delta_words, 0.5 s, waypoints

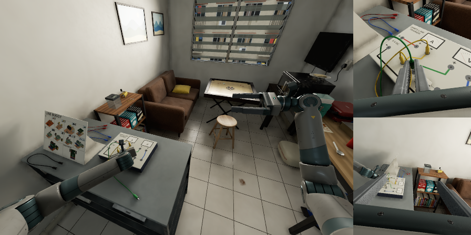R 279 295 536, -92 16 36, 37 -2 93, 128. L -353 669 545, -41 58 70, 86 0 50, 11. Base. Camera 767, 0 59 81, 100 0 0

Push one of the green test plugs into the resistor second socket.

R right 0 tipaway 0 L right 1 down 15 close 11
